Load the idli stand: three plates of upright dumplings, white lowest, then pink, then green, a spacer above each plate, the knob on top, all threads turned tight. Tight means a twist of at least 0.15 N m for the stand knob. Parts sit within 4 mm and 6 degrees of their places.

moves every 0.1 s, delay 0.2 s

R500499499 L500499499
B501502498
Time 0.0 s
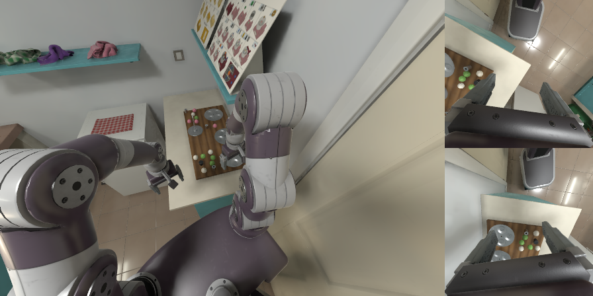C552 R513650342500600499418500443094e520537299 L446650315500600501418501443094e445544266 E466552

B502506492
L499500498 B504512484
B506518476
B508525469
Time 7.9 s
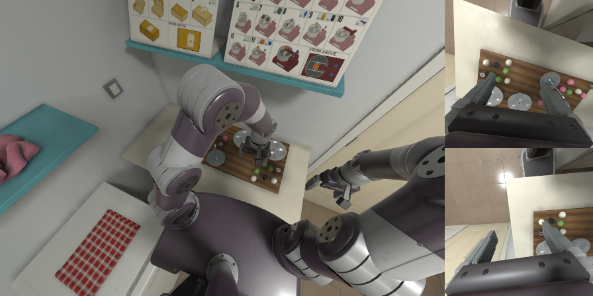C558 R597648291499600499405499530094e568536259 L534649327501600500404501529094e496542298 E518557

R499526500e502524503 L499526500e502524502
R499524500e502523502 L499525499e502523501
R498522499e501522501 L499522499e500522500
R498520499e499522499 L498520499e499521499
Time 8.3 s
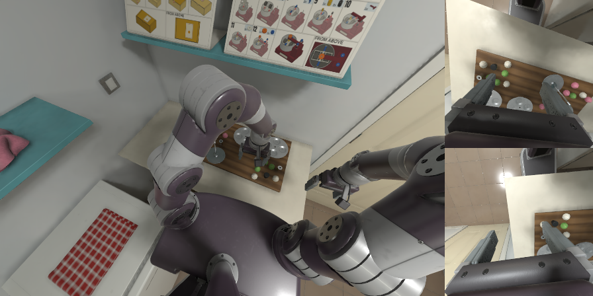C558 R597650291499600499405499530094e569536260 L534650327500600500404500529094e497543298 E518557

R499521499e500522500 L498521499e500522500
R499521499e500522500 L499522499e500522500
R499520500e500522500 L499520500e500522500
R499520500e499522499 L499520500e499521500
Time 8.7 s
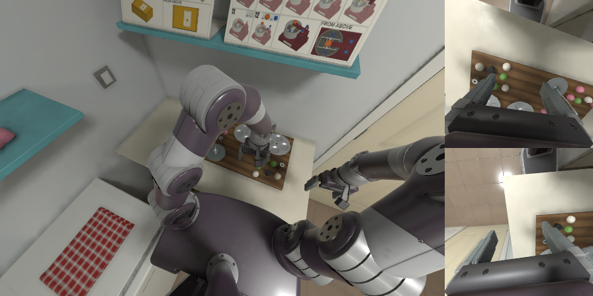C558 R597650291499600499405499530094e569536260 L534650327501600500404501529094e497543298 E518557

R499520499e499522499 L499520499e499521500
R499517499e498520498 L499517499e498520498
R499511499e497516496 L499511499e497516497
hold
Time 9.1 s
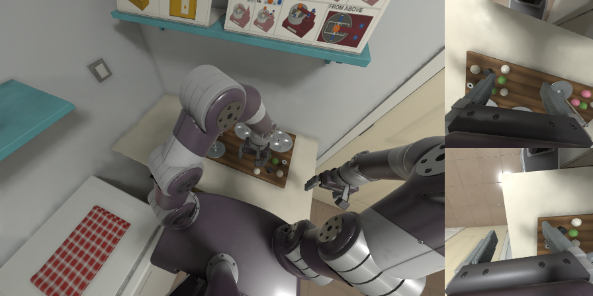C558 R597649291499600499405499530094e568536260 L534650327500600500404500529094e496542298 E518557

hold
hold
hold
hold
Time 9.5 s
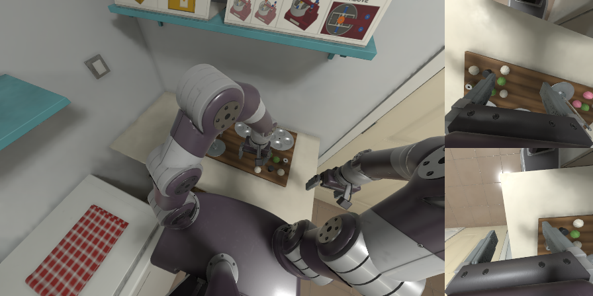C558 R597648291499600499405499530094e568536259 L534648327501600500404501529094e496542297 E518557

R490502508501497500460 L489499503501499500500
R481504517503493501460 L477499507501498500500
R471507527504489502462 L464498511502497499500
R465509534505486502500 L456497515503497499500
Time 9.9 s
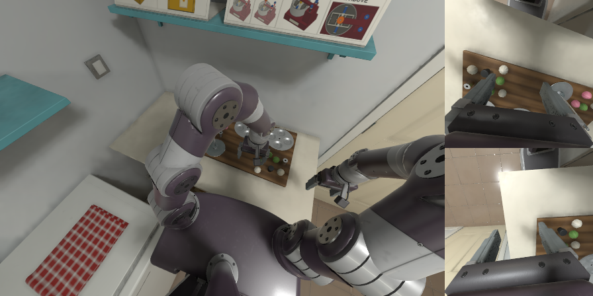C558 R594649294499600501403499526054e567536261 L530648328501600501404500528094e493541298 E518557

R461510538506484502500 L451497516503497500500
R460510539507484503500 L450497516503496500500
R460509540507484503500 L450497516504496500500
R460510539507484503500 L450497517504496500500
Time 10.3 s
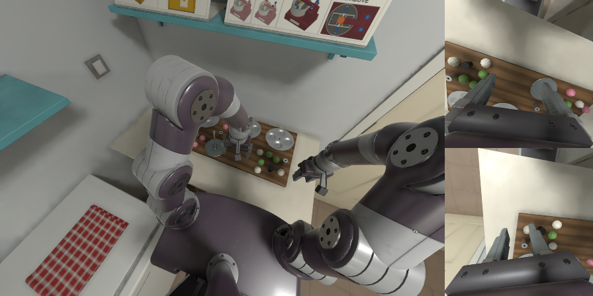C558 R579653309495600507400495504042e566538269 L511647335502600505403501523094e483538297 E518557

R460510540507484503500 L449497517503496500500
R460509539507484504500 L449497516503495501500
R460509539507484504500 L451497516504496501500
R460509539507484503500 L455498514503496501500
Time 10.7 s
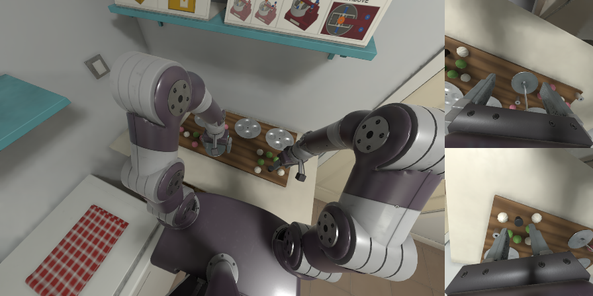C558 R563658326489598514402492481042e562543279 L491646342503600509402501517094e473536296 E518557

R460509539507484503500 L464498512503497501500
R460509539507484503500 L475498509502498501500
R460509539507484503500 L487498504
R460509539507484503500
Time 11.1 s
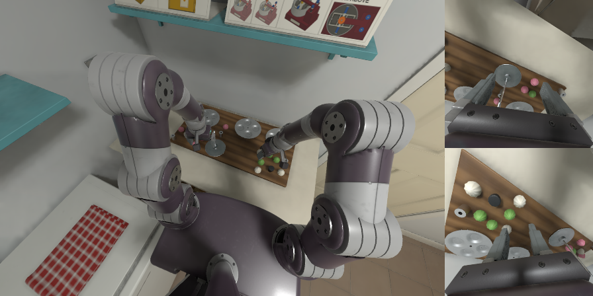C558 R547662342482597519409491459042e556550290 L476646348503599513401501513094e468536296 E518557

R460509539507483503500 L499499499
R460509539507483503500
R461508538507484503500
R461508538507484503500
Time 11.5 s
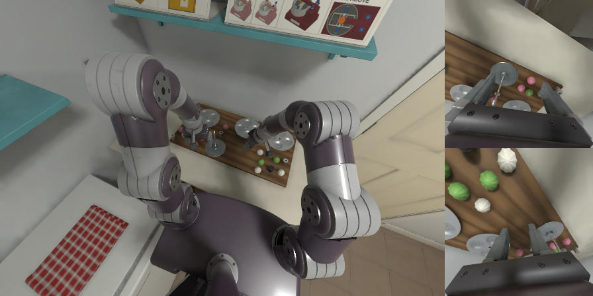C558 R530667358474594521422492438042e550560300 L474646348502599513401500513094e468536296 E518557

R460509538507484504500
R460509538507484504500
R462509536507485503500
R465508534507486502500
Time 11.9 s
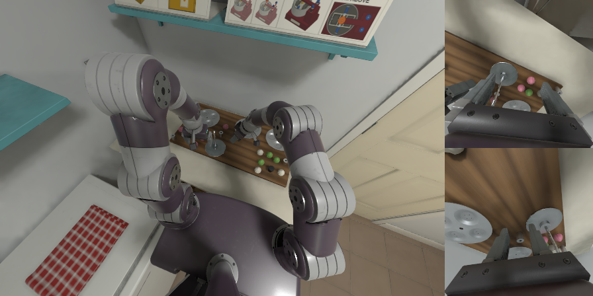C558 R514671374465591522439495421042e543573310 L474646348502599513401500513094e468536296 E518557

R472506527505489502500
R480503519504492502500
R490501509503495502500
R497499502
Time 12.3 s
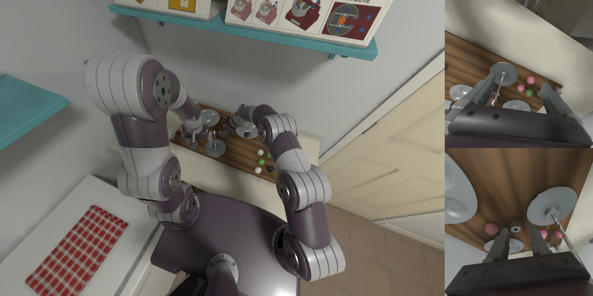C558 R502674386460589521453499412042e539586316 L474646348502599513401500513094e468536296 E518557

hold
hold
hold
hold
hold
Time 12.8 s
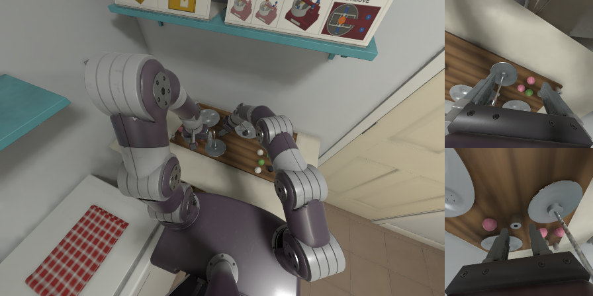C558 R501674387458588521454500411042e539587317 L474646348502599513401500513094e468536296 E518557

L501498498
R501498499 L502498497
hold
hold
R501499498
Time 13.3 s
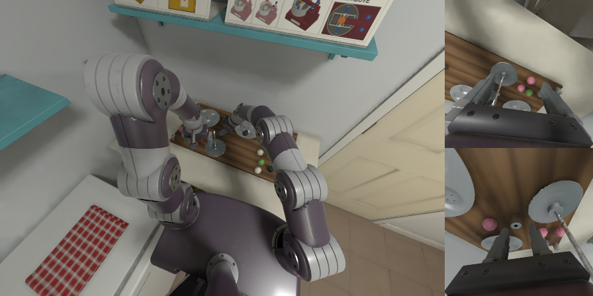C558 R501674387458588521454500411042e539587317 L475645347502599513401500513094e468535295 E518557

hold
R502502500500500500490
R504508502
R503513503
R500515502
R498516501
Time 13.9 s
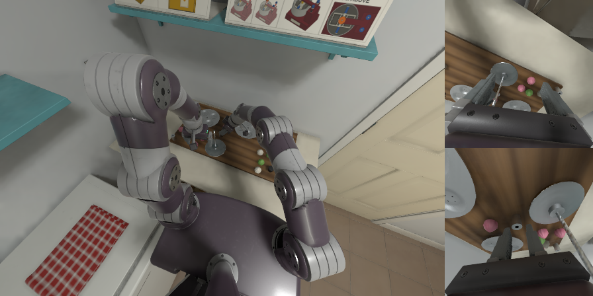C558 R502677388458588521454500411032e539590318 L475645347502599513401500513094e468535296 E518557

R497514501
R498509500
hold
R500500499
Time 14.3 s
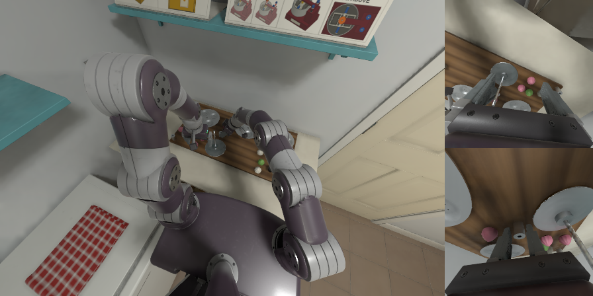C558 R501683389458588521454500411032e538595319 L475645347502599513401500513094e468535295 E518557

hold
hold
hold
R501499499500500500492
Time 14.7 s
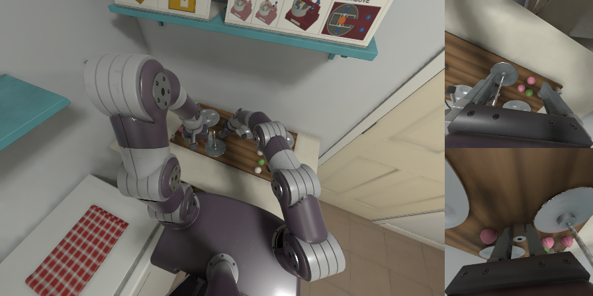C558 R500684389458588521454500411032e538595319 L475645347502599513401500513094e468535295 E518557

hold
hold
R501498498501500500492
hold
hold
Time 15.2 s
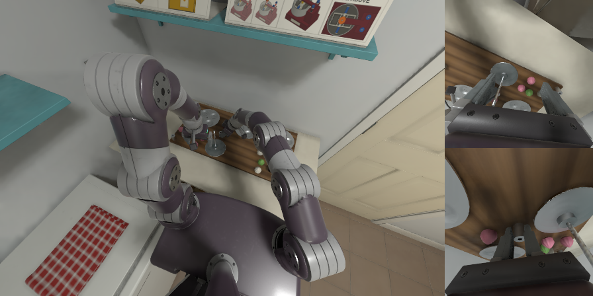C558 R501684389458588521454500411024e538595319 L475645347502599513401500513094e468535295 E518557

R500499499
R500499499500500500492
hold
hold
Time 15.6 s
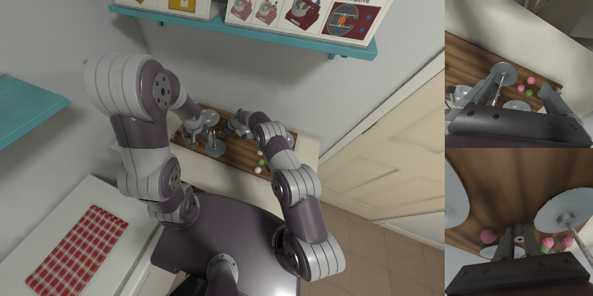C558 R500684389458588522454500411023e538595319 L475645347502599513401500513094e468535295 E518557

R501489499
R503479497
R513475491
R524478483
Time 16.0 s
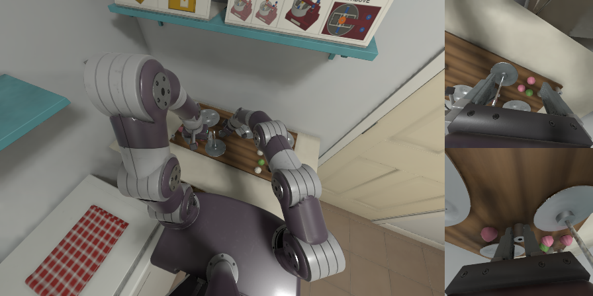C558 R501680388458588522454501411023e538592318 L475645347502599513401500513094e468535295 E518557

R534487477
R540497473499500500500
R543504472
R543505473
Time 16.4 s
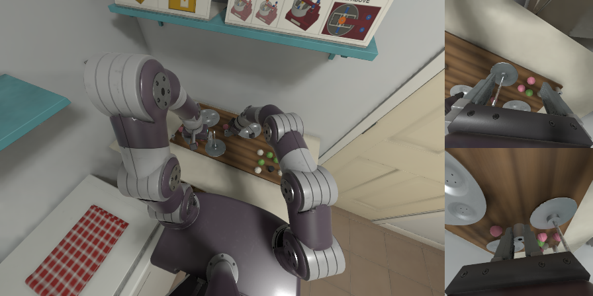C558 R513675380458588522454500411023e545580314 L475645347502599513401500513094e468535296 E518557

R540505473 L500499499
R535505475
R525508483
R515512490
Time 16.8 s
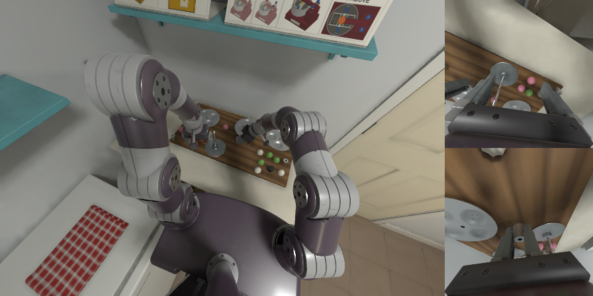C558 R529677370458588522454500411023e554575309 L475645348502599513401500513094e468535296 E518557

R507513496
R502510499
R500508499
R500507498
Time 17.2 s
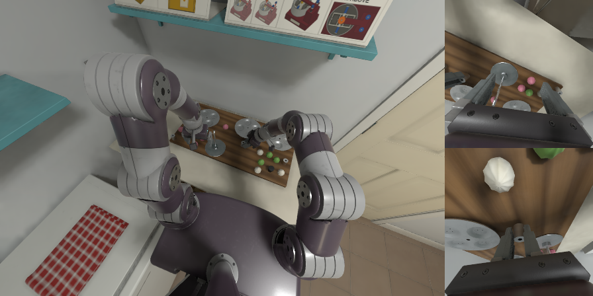C558 R533681368458588521454500411023e556578310 L475645348502599513401500513094e468535296 E518557

R500504498
hold
hold
hold
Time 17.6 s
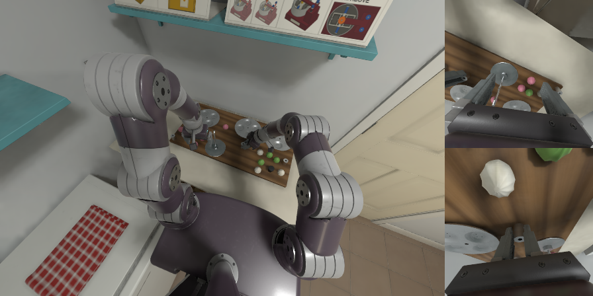C558 R533684368458588521454500411023e556579310 L475645348502599513401500513094e468535296 E518557

R500499499500500500510
R500499499500500500507
hold
hold
hold
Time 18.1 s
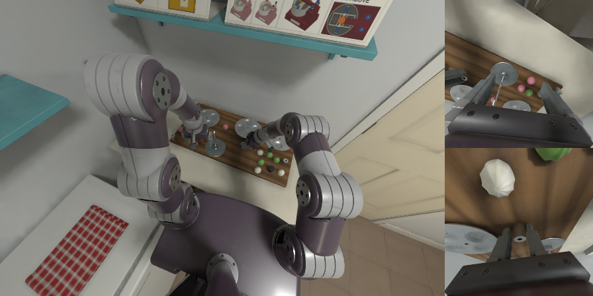C558 R533684368458588521454500411030e556579310 L475645348502599513401500513094e468535296 E518557

hold
R502489498 L500498503501504499460
R504479497 L499497508502508498460
R504475497 L498496513503513498460
R503479497e502483496 L497496516503516497500e498500504
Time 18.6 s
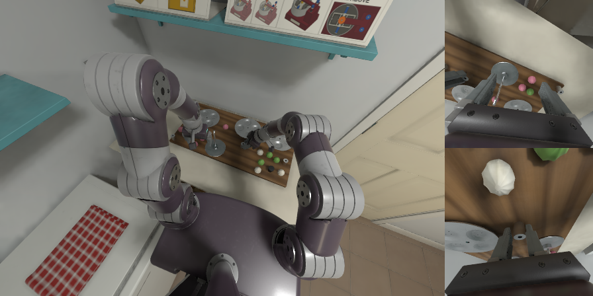C558 R534680367458588521454500411030e557576309 L474645349504599514402501518059e467536296 E518557

R502487498 L497499518503518497500e495504512
R501495499500500500500 L497503519504519497500e494506516
L497507519504519497500e494507520
L497511518504519497500
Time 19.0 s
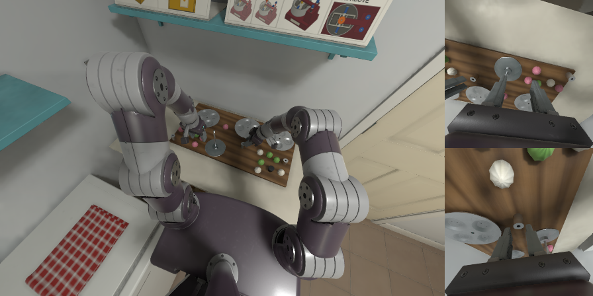C558 R534674367458588521454500411030e557571308 L473645357512598517410504543050e465537301 E518557

L497517517504519497500
L497522517504519497500
L498524517504519497500
L498524517504518497500
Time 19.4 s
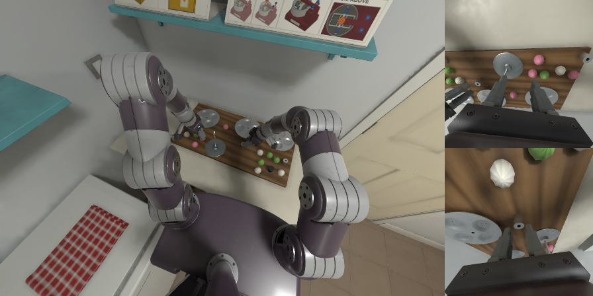C558 R534674367458588522454500411030e557571308 L472652365521596517425505566050e462543312 E518557

L498525517504519496500
L497525516504519496500
L497525516504519497500
L497525517504518497500
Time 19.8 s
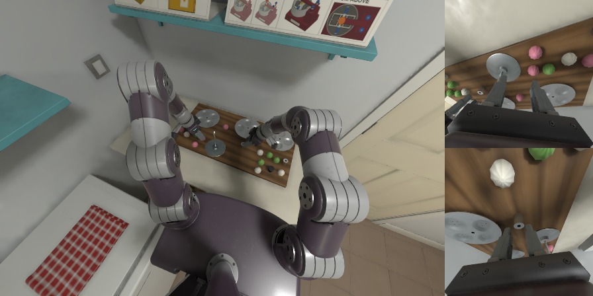C558 R534674367458588522454500411030e557571307 L471663373531594515446505584050e458553323 E518557

L498524516504518497500
L498523515504517497500
L498518511503514498500
L499512507503509499500
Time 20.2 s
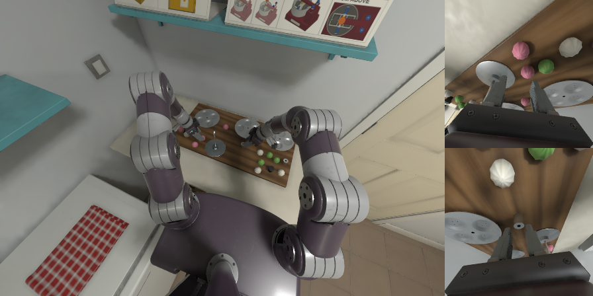C558 R534674367458588522454500411030e557571307 L469673380538592510469502595050e454565333 E518557

L500506503502505499500
hold
hold
hold
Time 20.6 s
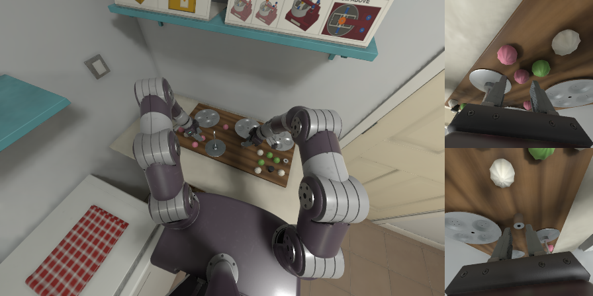C558 R534674367458588521454500411030e557571307 L469677383540591509478500598050e453570336 E518557

hold
L506502503500500501493
L511506507500500501489
L512511506
L509513504
